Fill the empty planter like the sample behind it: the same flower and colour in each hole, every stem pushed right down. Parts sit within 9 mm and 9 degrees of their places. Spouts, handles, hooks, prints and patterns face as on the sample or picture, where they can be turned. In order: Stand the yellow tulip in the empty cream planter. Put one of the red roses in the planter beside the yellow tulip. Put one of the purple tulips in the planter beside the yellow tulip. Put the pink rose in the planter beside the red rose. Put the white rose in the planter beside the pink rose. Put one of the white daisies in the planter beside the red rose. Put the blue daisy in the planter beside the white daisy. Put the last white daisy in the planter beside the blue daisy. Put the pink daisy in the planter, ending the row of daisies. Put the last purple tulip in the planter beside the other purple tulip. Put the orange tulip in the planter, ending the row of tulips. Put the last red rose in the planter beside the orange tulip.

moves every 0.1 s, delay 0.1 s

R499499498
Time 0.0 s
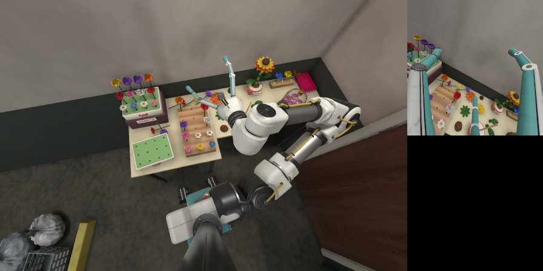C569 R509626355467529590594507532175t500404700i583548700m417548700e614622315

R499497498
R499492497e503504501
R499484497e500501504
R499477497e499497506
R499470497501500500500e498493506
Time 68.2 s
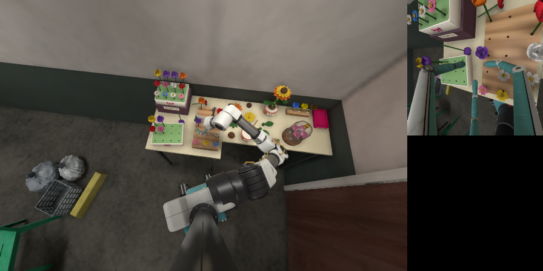C569 R495743366457583535563555446056t500466699i530517699m470517700e601714303

R567502499501514500500e552461453
R562503499501514500500e543466452
R554505499501514500500
R541505499501514500500
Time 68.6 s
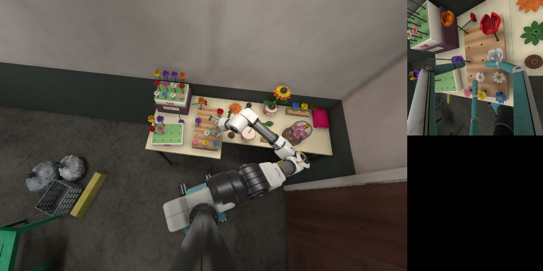C569 R520745366463583542552556436056t500466699i530517699m470517700e620701285

R527506499501513500500
R514505498501511500500
R505504499
R501502499501504499500
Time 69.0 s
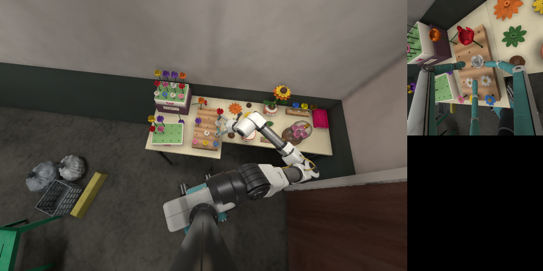C569 R529746367469582547544557430056t500466699i530517699m470517700e622700279

R499501499
R499500499500501500500
hold
hold
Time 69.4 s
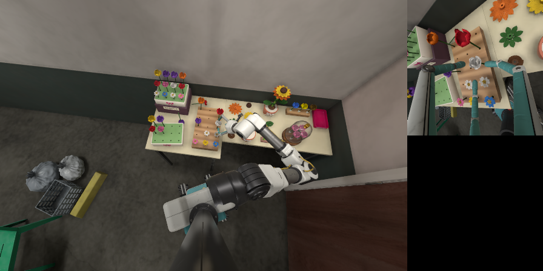C569 R530747367471582549541557429056t500466699i530517699m470517700e621702278

hold
hold
hold
R498499499
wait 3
R497506504
R496512508500500501500
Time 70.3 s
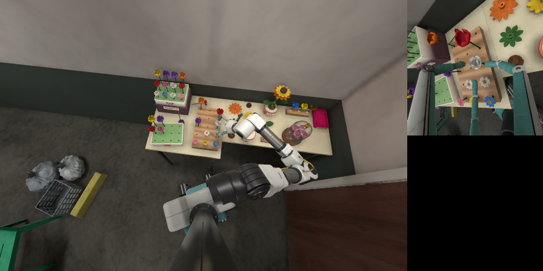C569 R530747367470582549541557429056t500466699i530517699m470517700e621702278

R494517512
R494519512499500501500
R492519512
R492520511
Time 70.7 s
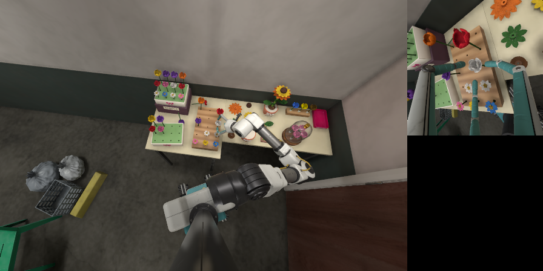C569 R529753371470582548540557428056t500466699i530517699m470517700e618705280

R492518510
R493514507
R495508504
hold
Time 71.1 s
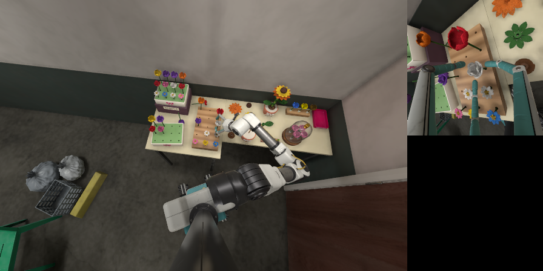C569 R527759374469582548540557428056t500466699i530517699m470517700e616708281

hold
R499499499
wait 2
Rt500505500i496498500m505498500
hold
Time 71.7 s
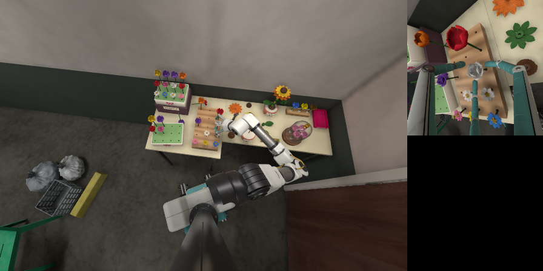C569 R526760374469582548540557428056t500466699i530517699m470517700e615709282

R499498499t500505500i496498500
Rt500505500i496498500m504497500
Rt500505500i496498500m504497500
Rt500505500i496498500m504497500
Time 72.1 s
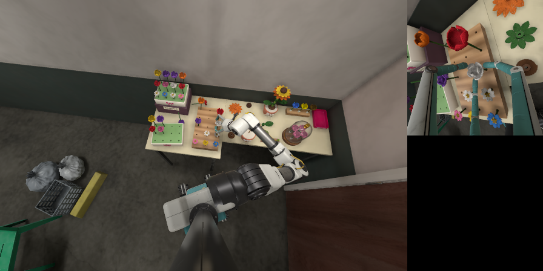C569 R526760375469582548540557428042t500473699i525514699m476514700e615709282

Rt500505500i496498500m504498500
Rt500505500i496498500m504498500
Rt500499500i496497500m504498500
Rt500501500i499499500m501499500
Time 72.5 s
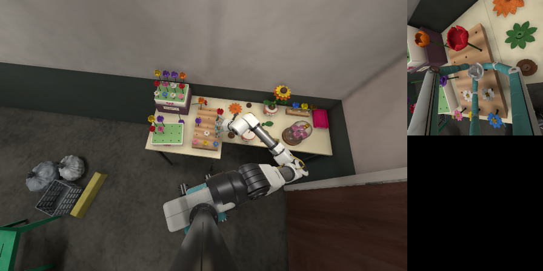C569 R526760375469582548540557428034t500477700i521513700m480512700e615709282

Rt500506498i494496498m506496498
Rt500512497i489494496m511494496
Rt500513496i486492495m514492495
hold
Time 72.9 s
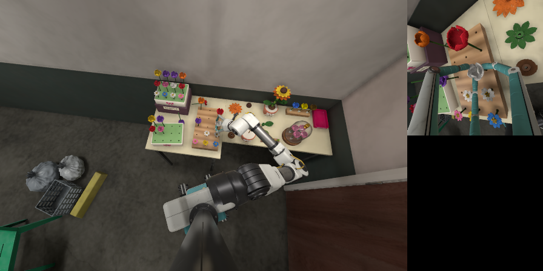C569 R526760375469582548540557428031t500479699i520512699m481511699e615709282

Rt500511497
Ri487491495
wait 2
R500493498
R500484498
R500470498
R499457499
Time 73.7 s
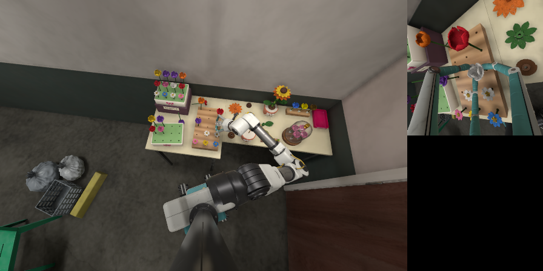C569 R526758374469582548540557428031t500479699i520512699m481511699e616709282

R489453498500499500500
R472457495500496499500
R453466493500494499500
R440475491500493499500
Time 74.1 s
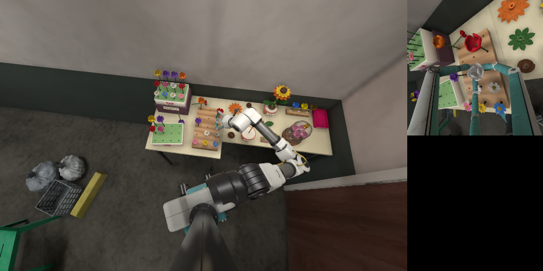C569 R523745374469582548541557429031t500479699i520512699m481511699e616706289

R433483490500494500500
R430488489500494500500i488490496
R428491489500495500500e439530536
R428493489501495500500e436527532
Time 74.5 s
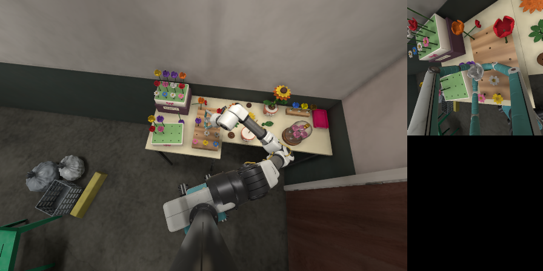C569 R503738371466582546546557432031t500479699i520512699m482511699e601713304

R428495489501495500500e434524528
R428497488501495500500
R428499488500495500500
R428500488500495500500e444502528
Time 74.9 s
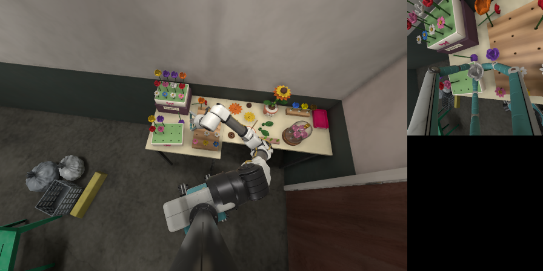C569 R480737368464582544550557435031t500478699i520512699m482511699e579722315

R429502489501495500500e451492532
R431505490501495500500e456487531
R438509491501495500500t500510497i487491496m512491495
R448512491501495500500
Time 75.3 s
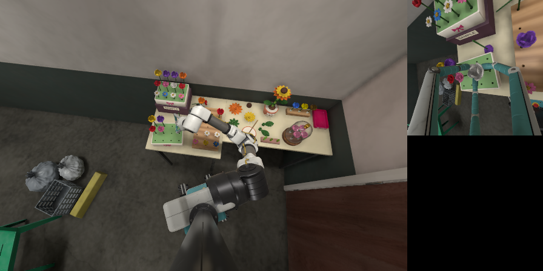C569 R456738365462582542554557438031t500478699i520512699m482511699e561722325

R462513493501495500500
R478512495501496500500
R490509497
R496507498500498500500
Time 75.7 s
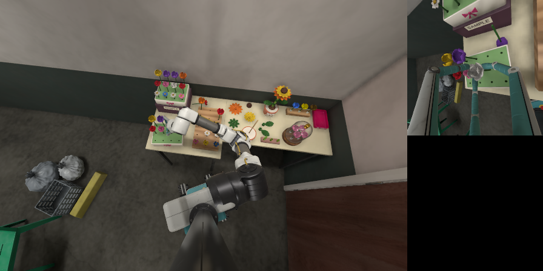C569 R443742363460582541558557442031t500478699i520511699m482510699e552722327

R499504499
R499502499
hold
hold
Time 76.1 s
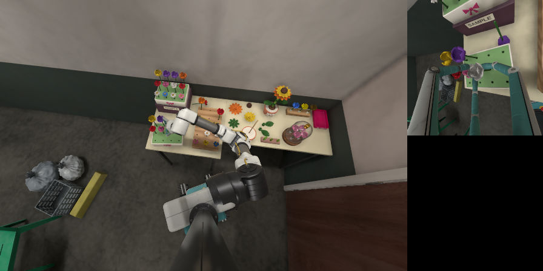C569 R442744363460582540558557442031t500478699i520511699m482510699e552722327

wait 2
R499503499502500502500
R499506499504500503500m511491496
R499508498
R499507498502500502500
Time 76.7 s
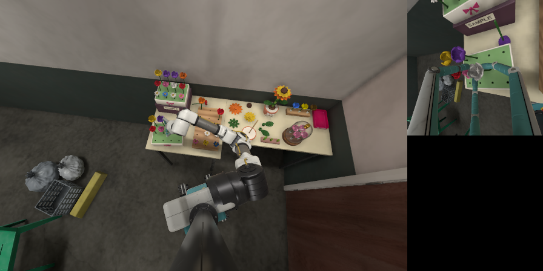C569 R441745363458581542558559443031t500478699i520511699m482510699e553723325

R499507498t500507499i492494498m507494498
R500508499
R500508499t500508498
R500507499m507495498
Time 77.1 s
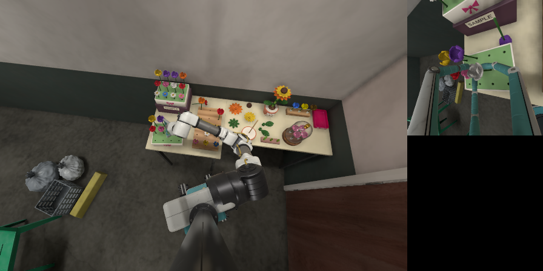C569 R441748363457579543557561444031t500477699i520511699m481509699e555724324

hold
hold
Rt500511497i490494497m509494497
Rt500513497i489493497m511493497
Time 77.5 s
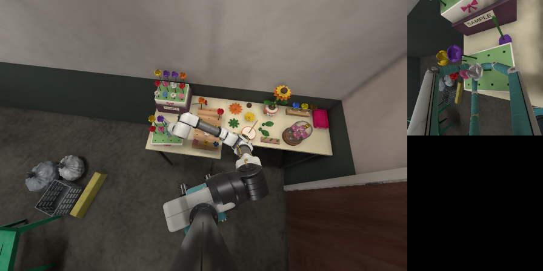C569 R441750363457579543556561445031t500477699i520510699m482509699e555724323

Ri488493496m511493496
Rt500512497
R499503499
R499507499i489493496
R499511498
R500514498
R500515498
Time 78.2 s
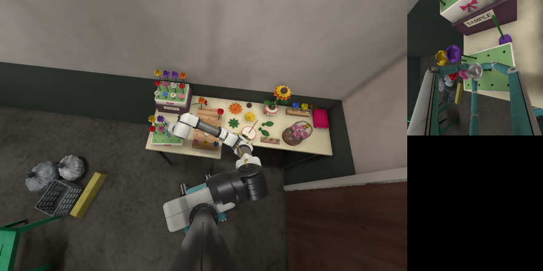C569 R441751364457579543556561445030t500476699i520510698m482509699e555725323

R500515498
R500515498
R500515499
R500513499
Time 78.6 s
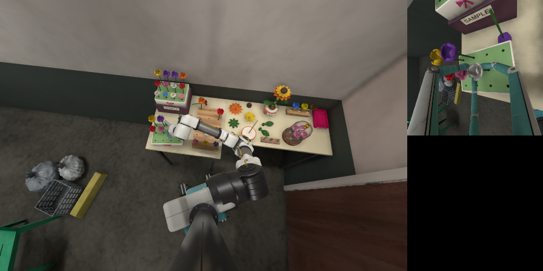C569 R441755363457579543556561445031t500476699i520510698m482509699e557726321

hold
hold
hold
hold
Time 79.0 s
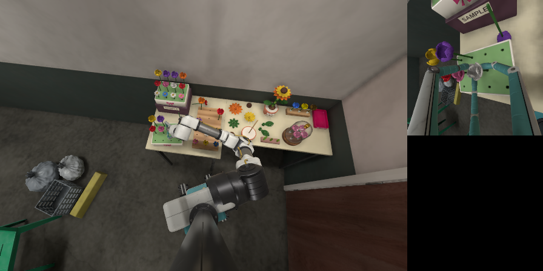C569 R441758364457579543556561445031t500476699i520510698m482508699e557726320

R499503498
R499504498
hold
R500504498i490493497m509493497
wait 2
R500502498t500507499i495497499m505497499
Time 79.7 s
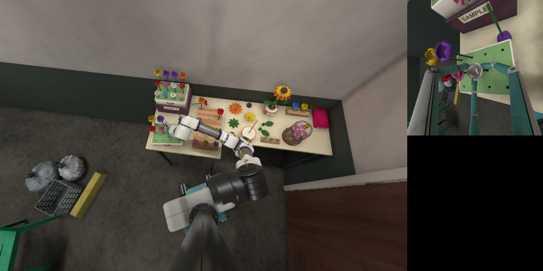C569 R441758364457579543556561445032t500475700i520509699m481508699e557726320

R500501498t500501500i500501500m500501500
Rt500499500i501501500m499501500
Ri501501500m499501500
R499500498t500499500i502501500m498501500
Rt500498500i503502500m497502500
Rt500492499i508505500m491506500
Rt500486500i511508501m488509501
Rt500490500
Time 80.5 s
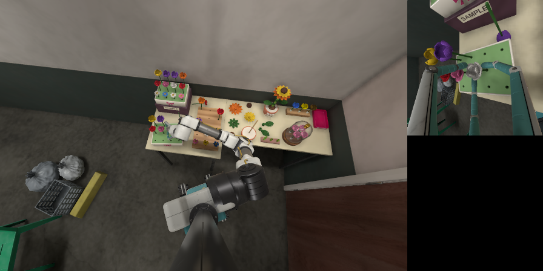C569 R441758363457579543557561444042t500470700i524512699m477511699e557726320

Rt500496500
Rt500501500m498502500
R502494497i501501500
R505487493
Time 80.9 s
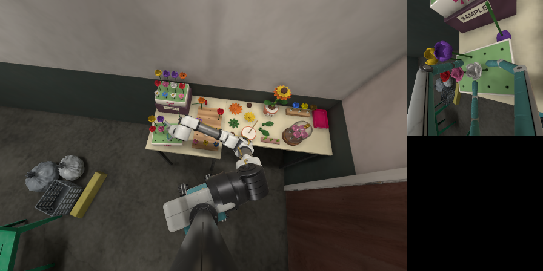C569 R441758363457579543557561444063t500461699i533518700m467518700e557726320

R510477489
R514469485
R519466485497501498500
R526469488492503496500
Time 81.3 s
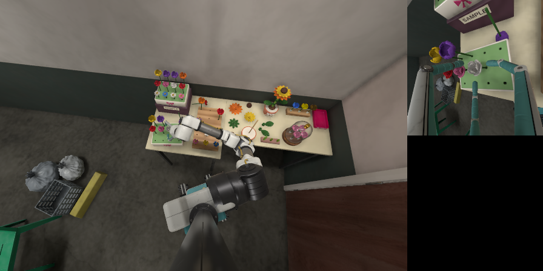C569 R445751360457579543557561444064t500461700i533519699m467519700e559725322

R537475493487505494500
R550481497485505493500e524480515
R560487499485505492500e538474515
R566491501486505492500
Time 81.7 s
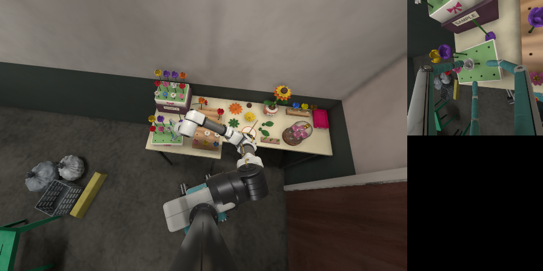C569 R456744357463586535557551435064t500461700i533519699m467519700e563722325

R568495503486506492500
R568499504487505492500
R567503504487505492500
R567506505487505492500
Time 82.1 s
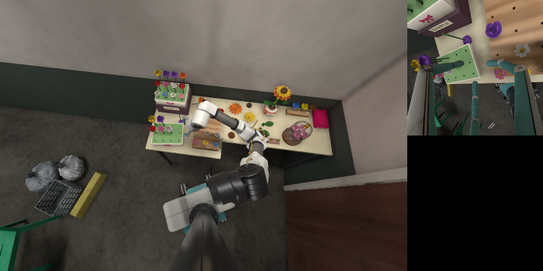C569 R478743357472593523556535425064t500461700i533519699m467519700e577714326

R561509505487506491500e545472494
R554513505487506491500e537473496
R540514505488506491500e524479500
R526515503489505492500e512487502
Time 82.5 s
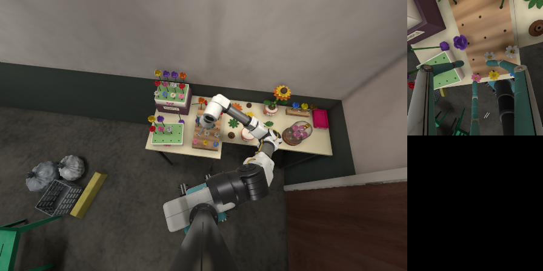C569 R499747358482598510554519418064t500461700i533519699m467519700e591706324

R514512501492504494500e504491505
R505508500495503496500e503492505
Re503493504
R500501499
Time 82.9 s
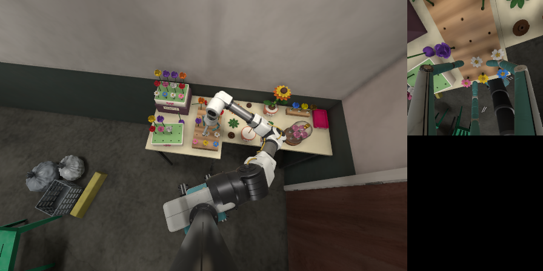C569 R507751358489599500550505414064t500461700i533519699m467519700e593702326

hold
hold
R499500499t500501500i499500500m501500500
R498506499t500505500i496498500m504498500
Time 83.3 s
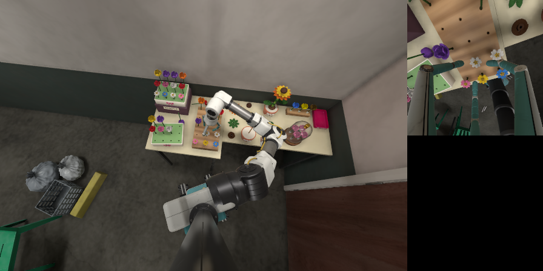C569 R507752358490599500550505413064t500461700i533519699m467519700e594701326

R498514499t500505500
R497521499t500505500i496497500m504497500
R497525499t500505500i496497500m504497500
R496526499t500501500i499500500m501500500
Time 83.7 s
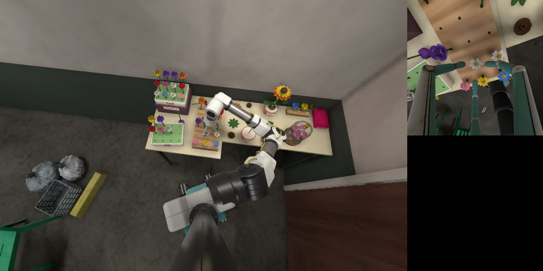C569 R506758359490599500550505413052t500468700i529516700m471516700e593703325

R496524499t500505499i494497499m506497499
R497520499t500502500i498499500m502499500
R498516498t500504499i496498499m504498499
Rt500499500i500500501m499500500
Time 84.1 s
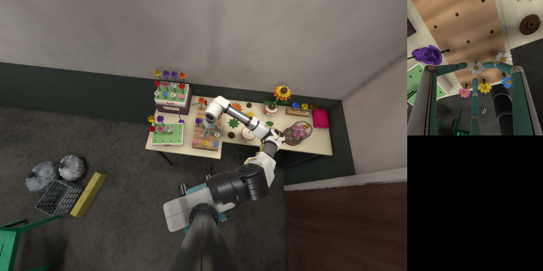C569 R506765359490599500550505413044t500471699i525515699m475514699e593705323

R499504499t500499500
hold
hold
hold
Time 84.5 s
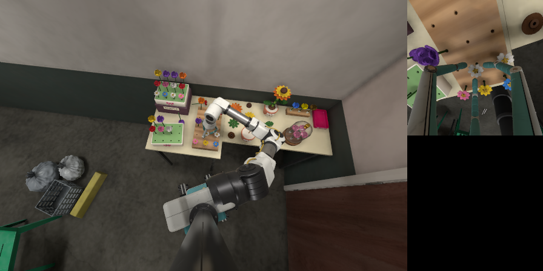C569 R505767359490599500550505413045t500470699i525515700m475514699e593706323

hold
hold
hold
Rt500504500i495497499m504498500
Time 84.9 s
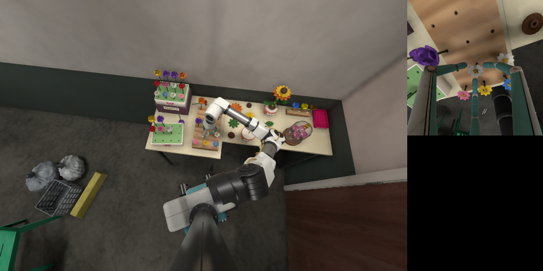C569 R505767359490599500550505413045t500470699i525515700m475514699e593706323

hold
Rt500504500i495497499
Rt500504500i496498500m504498500
Rt500504500i500501500m500501500
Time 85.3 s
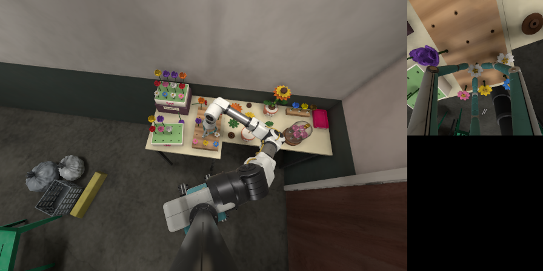C569 R505767359490599500550505413037t500475699i521512699m477513699e593706323

Rt500504500i501501500
Rt500502500i496498499m504498499
Rt500504498i489493497m511493497
Rt500508497i484491495m516490495
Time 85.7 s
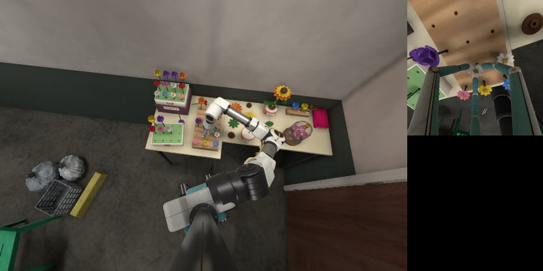C569 R505767359490599500550505413035t500478700i521512699m478513699e593706323

Rt500510497
Ri486494496
hold
R499498498
hold
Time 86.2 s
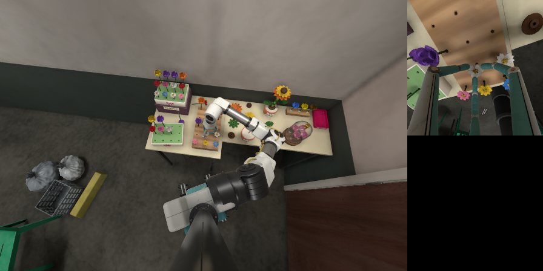C569 R505767359490599500550505413033t500478699i520511699m479512699e593706323

R499493498
R499484499
R499471499
R499458499
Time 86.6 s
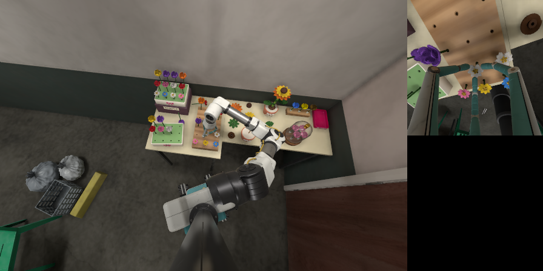C569 R505763359490599500550505413033t500478699i520511699m479512699e593705324

R490454497500498499500
R472457496500495500500e478485528
R454466494499493500500i485495496e466482536
R441476493499494500500e456480540
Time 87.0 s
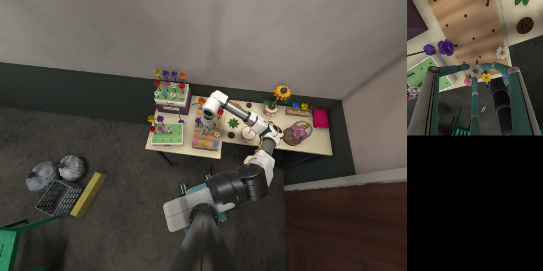C569 R500750358490599500552505415033t500478699i520511699m479512699e589702329

R435484492500495500500e448483537
R432489490500495500500e445486533
R431491490500495500500e443487528
R431493491500496500500
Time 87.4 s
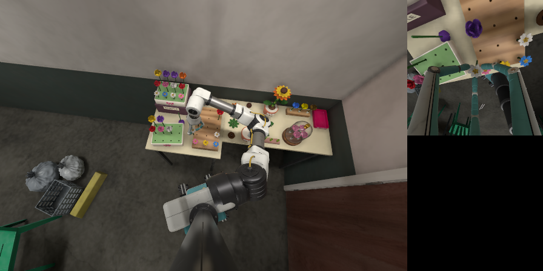C569 R480745356490600498558504418033t500478699i519512699m478511699e573696341

R431495491500496500500
R431497491501496501500
R431498490501496501500
R431498491501497501500
